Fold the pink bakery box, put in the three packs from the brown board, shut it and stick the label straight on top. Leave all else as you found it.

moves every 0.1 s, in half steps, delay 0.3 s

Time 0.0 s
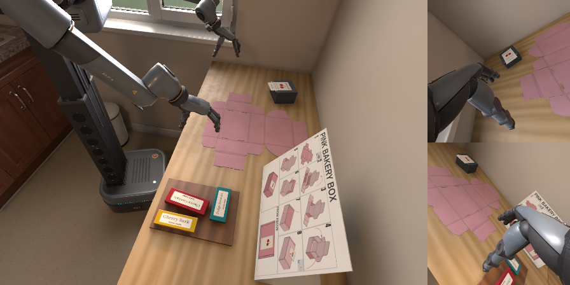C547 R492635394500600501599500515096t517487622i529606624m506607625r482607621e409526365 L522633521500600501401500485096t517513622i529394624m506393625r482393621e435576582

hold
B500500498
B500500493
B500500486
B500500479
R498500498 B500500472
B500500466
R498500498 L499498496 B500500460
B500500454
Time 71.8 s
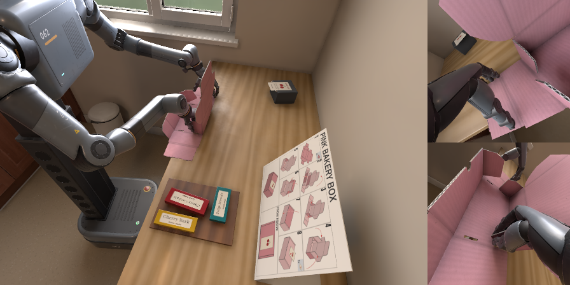C547 R483684441511599489549505587000t516536624i524551623m506551624r487551621e421623349 L495684512491600502402490519096t517513622i529394623m506390624r482393621e388620524

hold
Lm500506501
Lm500506501
Lm500506501
Lm500506501
Lm500506501
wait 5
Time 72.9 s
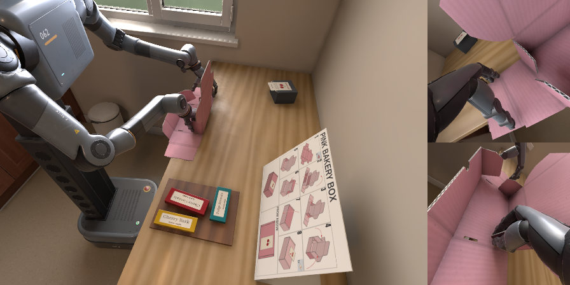C547 R483684441511599489549505587000t516536624i524551623m506551624r487551621e421623350 L494683512491600502402491518096t517513622i529394623m506394625r482393621e387620524

Lm500504502
Lm500503502
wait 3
Lm500502500
L500500502
L502474500
L495456503498500498500m500502500
L465472509497498483500m500501500
L434502513496498471500m500498499
L421516516493498466500
L421522518493496466500m500498500
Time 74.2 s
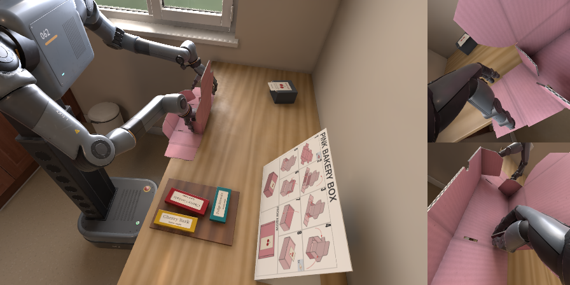C547 R483684441511599489549505587000t516536624i524550623m506551624r487551621e421623349 L493677512494600501402494518096t517513622i529394623m506396625r482393621e381618526

L421526516495496464500m500499500
L419526516495498464500
L421524516493498464500
L427534515493496464500
L446556513495496466500
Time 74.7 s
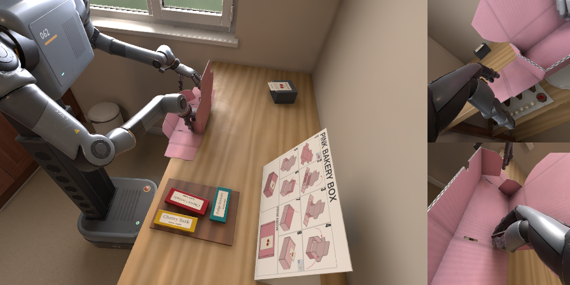C547 R483684441511599489549505587000t516536624i524550623m506551624r487551621e421623350 L472682516526597496405526515096t517513622i529394623m506393625r482393621e350615520

L470574506495498466500
L500588502495500466500
L523582499496500473500
L544550493499500485500
L549520490
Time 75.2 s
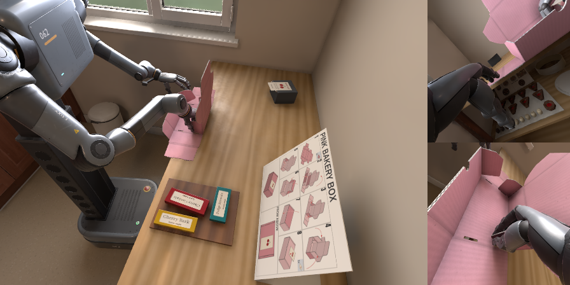C547 R483684441511599489549505587000t516536624i524551623m506551624r487551621e421623350 L458695519556583492418556511096t517513622i529394623m506393624r482393621e349612522

L530504494
hold
L502500500
hold
Lm500499500
